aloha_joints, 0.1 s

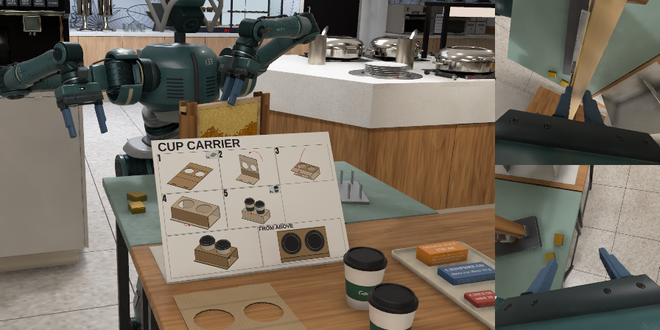R joints 111 96 -89 118 -86 86 9, 387 -428 217, 40 9 -91, 23 -97 0, 78. L joints 125 19 -103 92 126 -65 -9, 442 -44 283, 9 -40 -91, 97 22 0, 22. Torso joints 309. Base. Camera 1907 -880 572, -82 51 -27, 52 85 3
[2.174, 0.335, -1.795, 1.611, 2.198, -1.133, -0.157, 0.20, 1.940, 1.680, -1.553, 2.056, -1.493, 1.507, 0.165, 0.71, 0.309, 0.000, 0.000, 0.000]

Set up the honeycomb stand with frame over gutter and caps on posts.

[2.179, 0.337, -1.810, 1.621, 2.205, -1.115, -0.162, 0.08, 1.941, 1.681, -1.552, 2.057, -1.493, 1.508, 0.165, 0.71, 0.309, 0.000, 0.000, 0.000]
